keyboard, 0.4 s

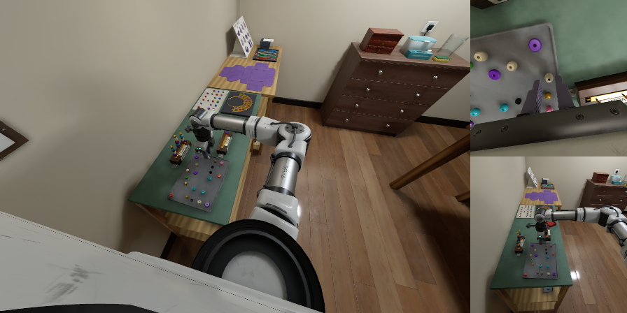R -141 616 500, 0 100 0, 26 0 97, 24. Base. Camera 662, 0 79 62, 100 0 0

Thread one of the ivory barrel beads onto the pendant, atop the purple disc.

> f19 w1
